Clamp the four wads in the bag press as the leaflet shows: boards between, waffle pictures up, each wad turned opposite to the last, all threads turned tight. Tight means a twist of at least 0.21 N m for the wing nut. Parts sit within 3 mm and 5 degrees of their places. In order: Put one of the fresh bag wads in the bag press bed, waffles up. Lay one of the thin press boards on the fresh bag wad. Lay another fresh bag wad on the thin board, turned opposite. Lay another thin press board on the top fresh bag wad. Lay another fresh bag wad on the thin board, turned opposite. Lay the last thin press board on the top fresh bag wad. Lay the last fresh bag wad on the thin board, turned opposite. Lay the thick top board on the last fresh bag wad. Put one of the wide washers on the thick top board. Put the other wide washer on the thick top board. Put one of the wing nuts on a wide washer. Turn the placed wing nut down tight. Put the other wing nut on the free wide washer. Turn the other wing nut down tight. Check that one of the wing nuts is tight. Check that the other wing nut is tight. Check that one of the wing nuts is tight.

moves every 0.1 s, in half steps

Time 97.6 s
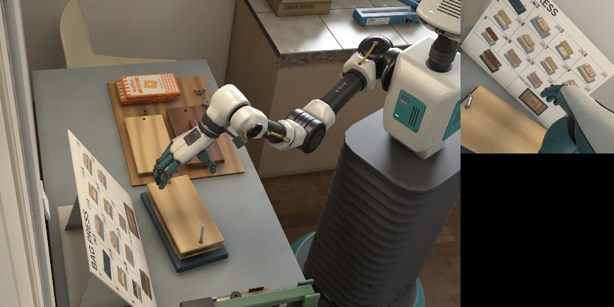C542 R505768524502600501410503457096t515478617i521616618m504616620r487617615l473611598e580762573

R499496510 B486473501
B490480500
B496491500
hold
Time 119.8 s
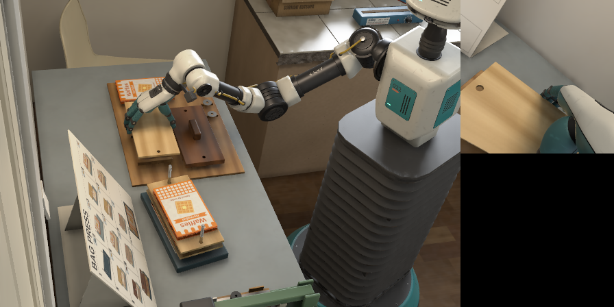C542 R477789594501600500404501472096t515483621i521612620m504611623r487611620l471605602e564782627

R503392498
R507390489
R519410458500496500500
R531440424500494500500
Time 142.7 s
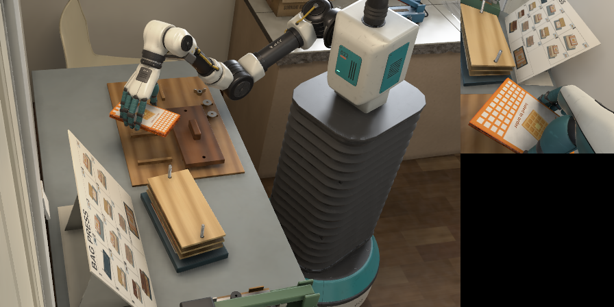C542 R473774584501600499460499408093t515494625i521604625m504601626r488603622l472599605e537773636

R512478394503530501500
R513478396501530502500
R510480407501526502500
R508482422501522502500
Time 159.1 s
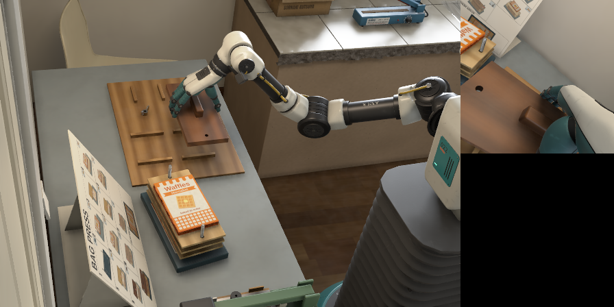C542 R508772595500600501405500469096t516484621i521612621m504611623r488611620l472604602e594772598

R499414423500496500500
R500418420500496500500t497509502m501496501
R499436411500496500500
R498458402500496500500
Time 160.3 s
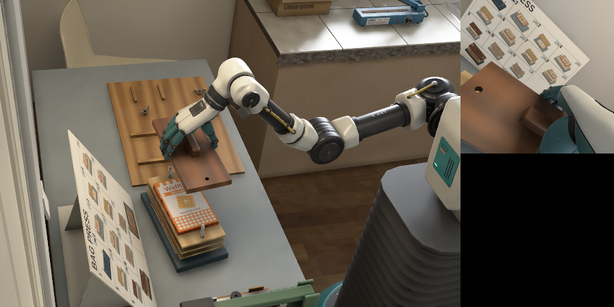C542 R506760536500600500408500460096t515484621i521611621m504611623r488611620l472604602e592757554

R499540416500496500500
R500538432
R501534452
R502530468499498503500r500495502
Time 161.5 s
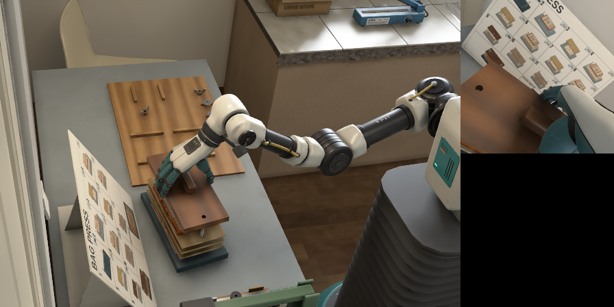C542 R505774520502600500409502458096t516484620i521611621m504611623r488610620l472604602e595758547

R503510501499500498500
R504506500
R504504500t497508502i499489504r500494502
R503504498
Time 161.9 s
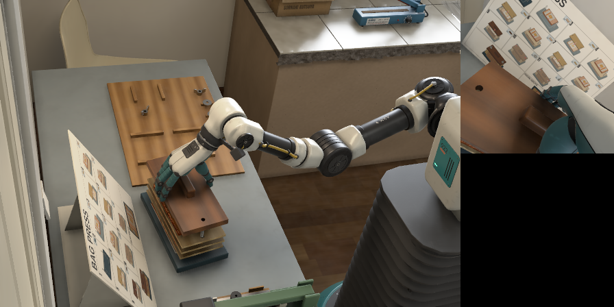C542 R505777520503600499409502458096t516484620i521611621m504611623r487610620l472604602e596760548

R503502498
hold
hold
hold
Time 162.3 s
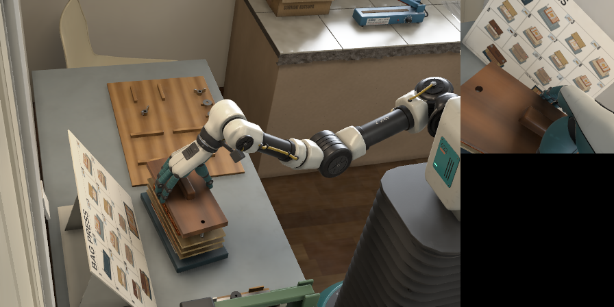C542 R505778520503600499409502458096t516483621i521611621m504611623r487610621l472604602e596761548

R503504498
R503514498t496508501i500489503
R504520500
R503514501
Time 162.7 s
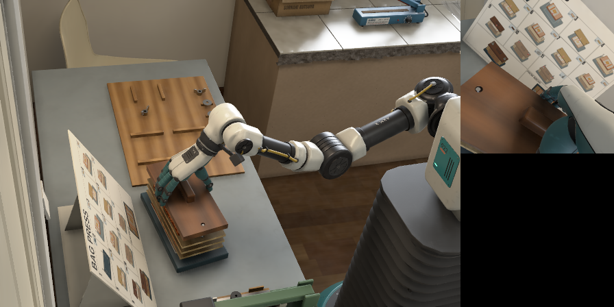C542 R505781520503600499410503457096t515483620i521611621m504611623r487610621l472604602e596762548

R502508499
R502506499
R504502500
hold
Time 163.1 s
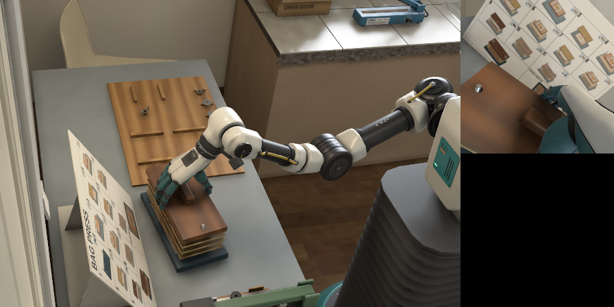C542 R505784520503600499410502457096t515483620i521610621m505611623r487610620l472604602e597764548

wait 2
R502496499t499504501i500495502m500498500r500497501
Rt501500500i500500501m500500501r500500501
Rt500498499i500502499m500502499r500502499l500502499
Rt497496498i500503497m500504497r500503498l500504497
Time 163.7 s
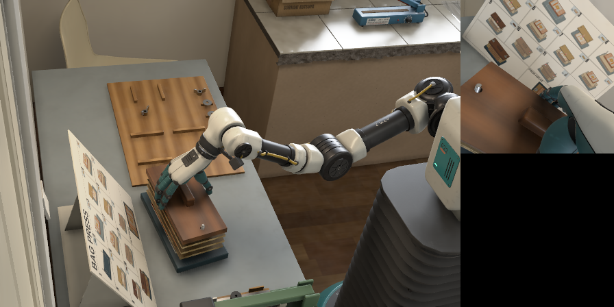C542 R505784520503600499410502457096t516482620i521613621m504612623r487611621l472605602e597764548

R504496500t497497498i500504497
Rt500498499i500502499m500503498r500505497l500505497
Rm500502499r500504497l500505496
Ri500499500l500504497
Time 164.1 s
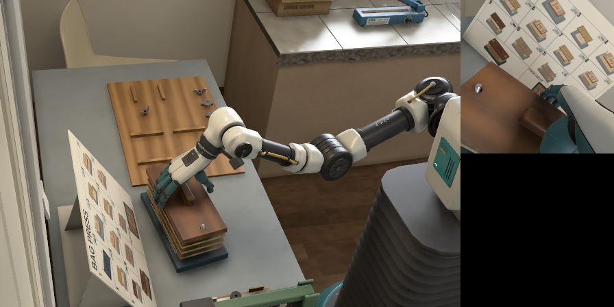C542 R505783520503600499409502458096t514478618i521615619m504616620r487616617l472610598e597764548

Rt501499500i500500499l500503498
Ri500501499
hold
hold
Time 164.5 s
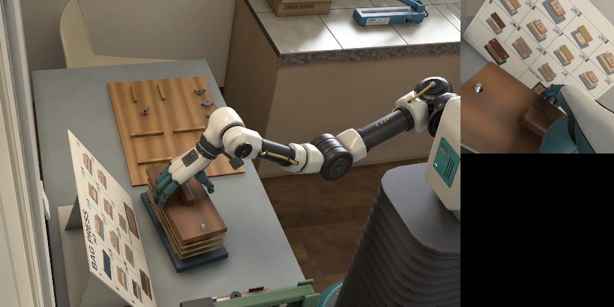C542 R505784520503600499409502458096t515477618i521616618m504616619r487617616l471613596e597764548

R503478498
R503458498
R503440498
R502436499
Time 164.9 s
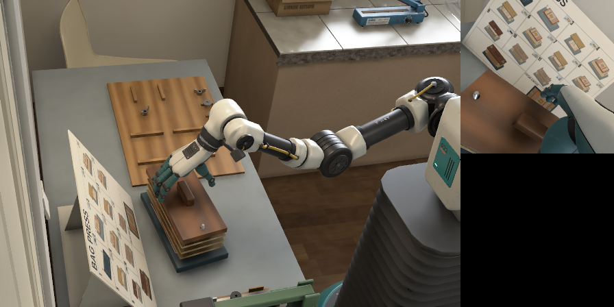C542 R505776520503600499409502458096t515477618i521616618m504616619r487617616l471613596e596760547

R502442499
R502452499
R504472500
hold
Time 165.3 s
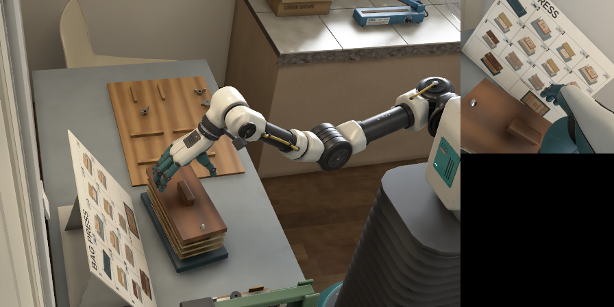C542 R505768520503600499410502458096t515477618i521616618m504616619r487617616l471613596e594755547

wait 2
Rm500499500
Rt500502501i498497502m499483502r500491502l500499501
Rt500506503i496494504m500448491r500459501l502479510
Rt500510505i495491505m501435467r501434480l505444505
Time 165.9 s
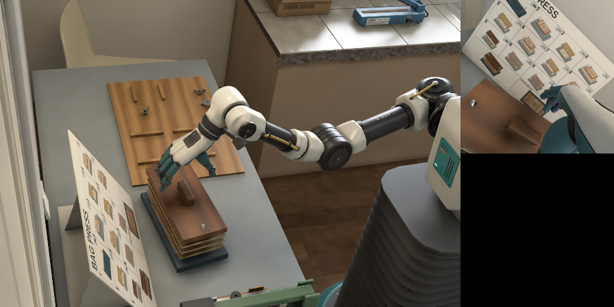C542 R505768520503600499409502458096t515481620i518612621m504576616r487587619l473598604e594755547

Rt500509505i496493504m502454458r503439456l507431476
Rt500505502m501481470r503468453l505454456
Rl503484465
Rm501498494
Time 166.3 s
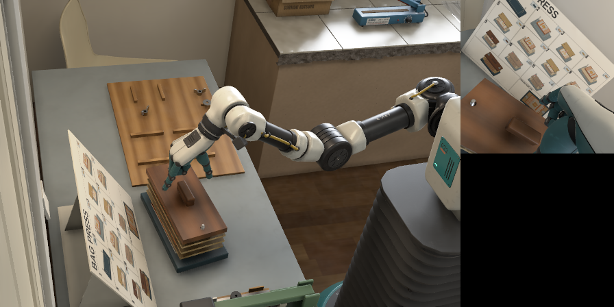C542 R505768520503600499409502458071t515488623i515604624m506544578r490540568l479539565e594755547

Rr500500497
Rl501500498
Rm500500499
Rl500500498
Rl500500498
hold
hold
Rl500501499
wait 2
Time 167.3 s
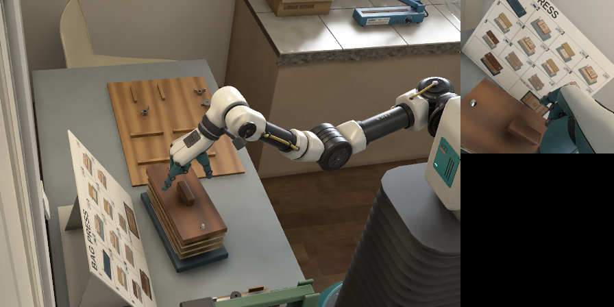C542 R505768520503600499410502458071t515488623i515604624m506544574r490540566l479539560e594755547

hold
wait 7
R506496517500508500500t500515501i500489501
R509496541500516500500t500517499i500488501
R514496564500524500500t500515496i500488499
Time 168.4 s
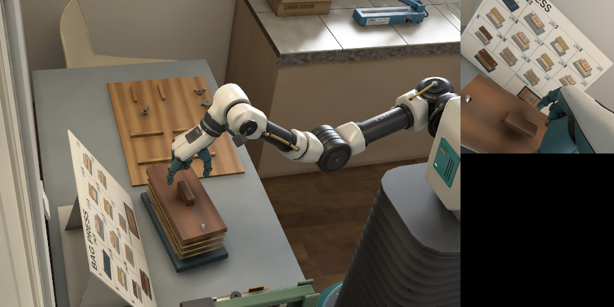C542 R506768525503600499407502464050t515503623i515593625m506544574r490540566l479539560e594757548

R516496579501530502500t500511490i500489489
R517496593503534501500t501511485i501487483
R519498599502536499500t501511487i501490485
R520496601502538499500t499502497i499500499
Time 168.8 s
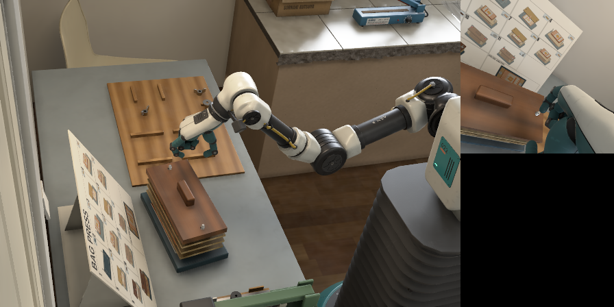C542 R509768544502600499401502487028t516517608i516577609m506544574r490540566l479539560e595765555

R518496602502538499500t499503499i499498501m500500498r500500498l500500499
R518496602503538501500t500503498i500500499m500500499r500500499
R520498601503538501500t501507496i501495496m500500499r500500499
R520498601500538500500t501508497i501493497m500500497r500500497l501500497
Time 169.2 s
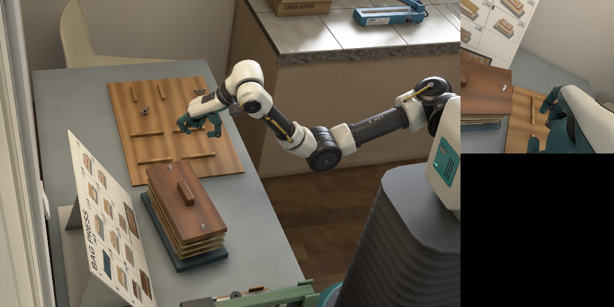C542 R512768565501600499401501514023t516522606i516575608m506544573r490540565l478539559e594771564

R520500601500538500500t501507498i501493497
R518506602502538499500t500496501i500501500m500500502r500500502l500500501
R518518602503538501500r500500502l500500502
R519526599503538501500r500500502
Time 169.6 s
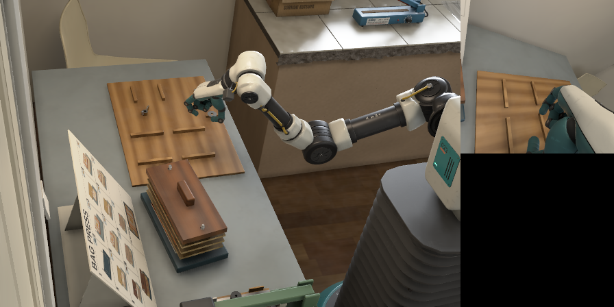C542 R515771586501600499408501540024t516520606i516574608m506544574r490540565l479539559e595776576

R519532599502538499500i500501500r500501501l500500501
R519530599502538499500
R518532602503538501500r500500501
R520532601501538502500
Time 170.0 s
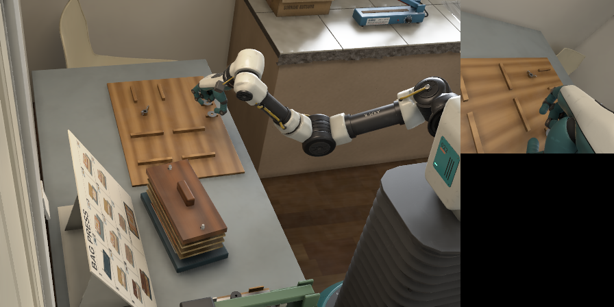C542 R518779607501600499422501563025t516519607i516574608m506544574r490540566l478539559e598781589

R519532599501538502500
R519532599502538499500
R518534597502536499500
R517532584501532502500
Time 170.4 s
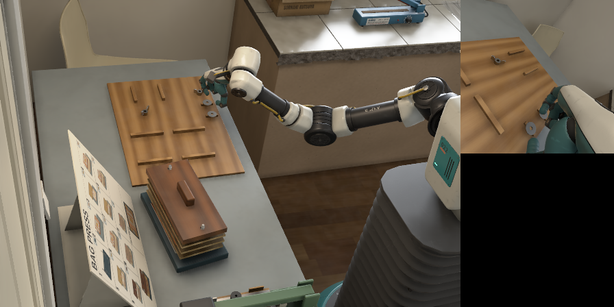C542 R521786627501600499441501581025t516519607i516575608m506544574r490540566l478539559e601782602

R514530569501526502500
R511530548503520501500
R508528532502514499500
R505518516
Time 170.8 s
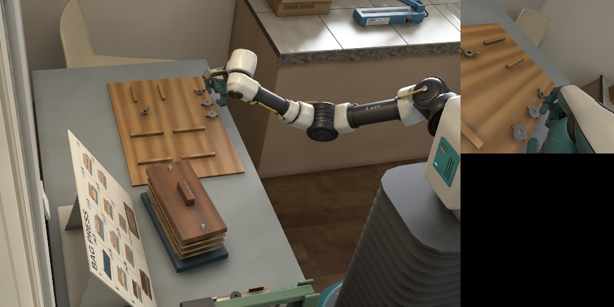C542 R522793636501600500452500588025t516519607i516575608m506544574r490540566l478539559e604783608

hold
hold
hold
R503514498501500502500
R503534498
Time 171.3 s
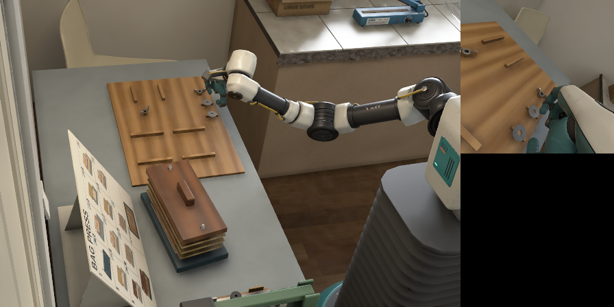C542 R522794636500600500452500588025t516519607i516575608m506544574r490540566l478539559e605784609

R503546498
R502542499
R502536499
R503530498
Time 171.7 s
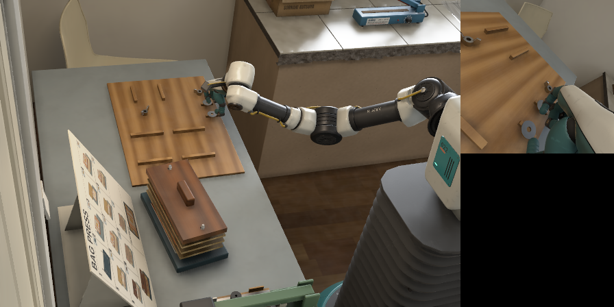C542 R522803636500600500452500588025t516519607i516575608m506544574r490540566l478539559e608788609

R503522498
R503518498
R502512499
R502508499
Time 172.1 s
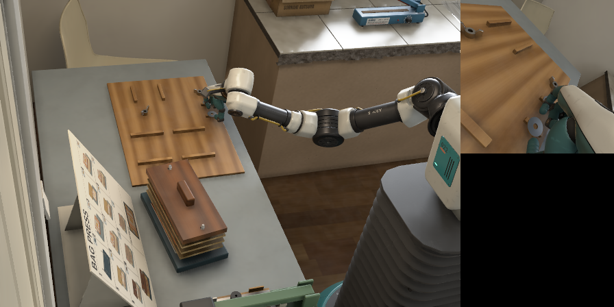C542 R522808636500600500452500588025t516519607i516575608m506544574r490540566l478539559e610789609

R502502499
hold
hold
Rt500504500i500495500
hold
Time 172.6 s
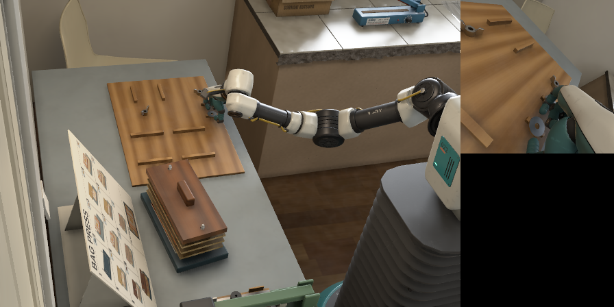C542 R522809636500600500452500588024t516520607i516573608m506544574r490540566l478539559e610789609

Ri501495500
Ri501495500
Rt501503500i501495500
Rt501503500i501495500
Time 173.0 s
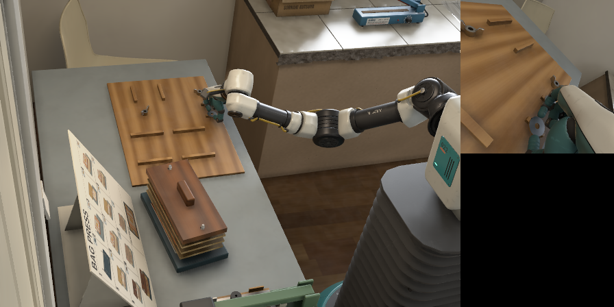C542 R522809636500600500452500588016t517524607i518566608m506544574r490540566l478539559e610789609

Rt500504500i500495500
Rt500504500i500495500
Rt500500499i500498499
Rt500503498i501496497m500500497r500500497l501500498
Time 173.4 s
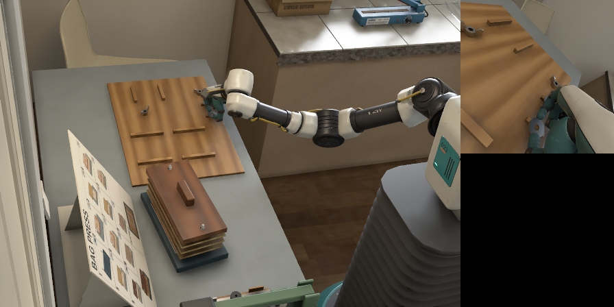C542 R522809636500600500452500588013t517525607i517564609m506544574r490540566l478539559e610789609

hold
Rt500505498i501495498m500500497r500500497l501500497
Rt500504498m500500497r500500497
Rm500500497r500500497l500500498
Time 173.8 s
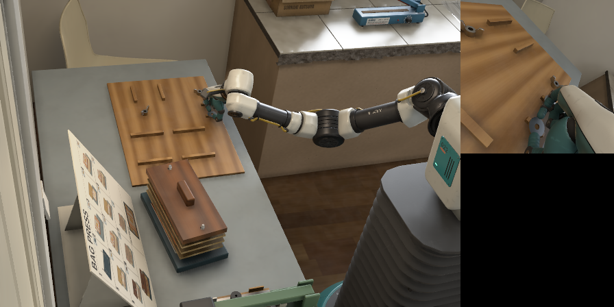C542 R522809636500600500452500588013t518527607i518565608m506544570r490540563l479539556e610789609

Rm500500497r500500497l500500498
hold
R503494498t499503498m500500497r500501498l500501498
R503490498
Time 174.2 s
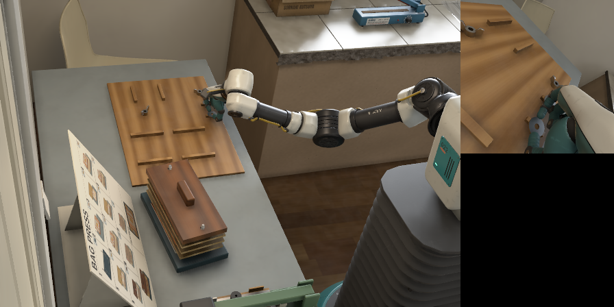C542 R522809636500600500452500588013t518527607i518565609m506544566r490540559l479540554e610789609

R502484499
R502478499i501493497m500501499r500501499l500501499
R502472499
R503466498
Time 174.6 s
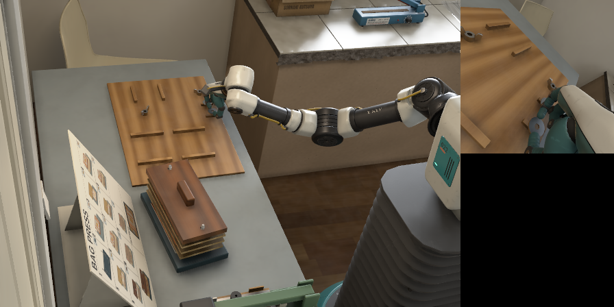C542 R522805636500600500452500588013t518527607i518565609m506545565r490541558l478541553e609788609

R503456498r499501499
R503446498
R500436486500494500500
R501428464500484500500
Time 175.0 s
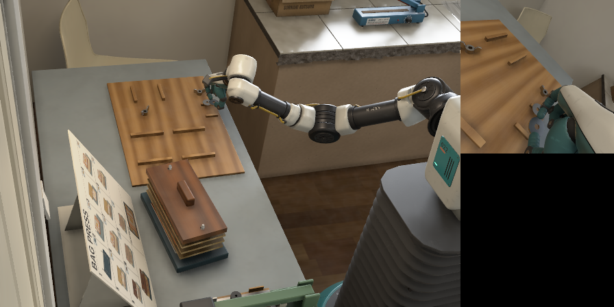C542 R522794635500600500449500586013t518527607i518565609m506545565r490542557l478541552e606785609

R500432439500474500500
R499446418500466500500
R497460408500462500500
R497466403500460500500
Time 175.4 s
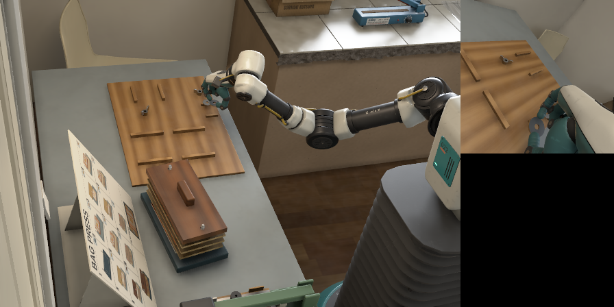C542 R521785619500600500431499572013t518527607i518565609m506545565r490542557l478541552e603785602

R498466402500458500500
R498466402500458500500
R498464402498460501500
R497464403498460501500
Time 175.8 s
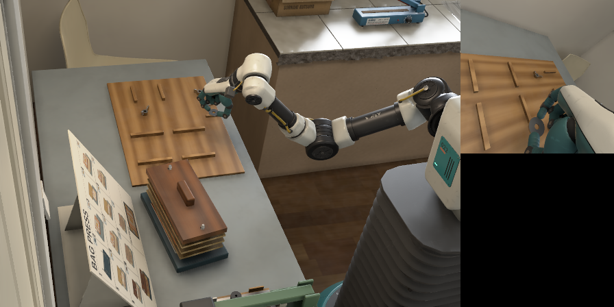C542 R521778599499600500413499550013t518527607i518565609m506545565r490542557l478541552e601785590

R497466403500458500500
R498466405499458498500
R499466404499460498500
R499464404498460501500
